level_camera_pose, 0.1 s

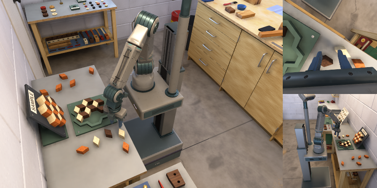R -117 927 701, 0 100 0, 88 0 -47, 42. Base. Camera 993, 1 71 70, 100 -2 0
R471732425500600500588500453042 B500500500

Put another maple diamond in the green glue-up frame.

R473732422500600500595500469042
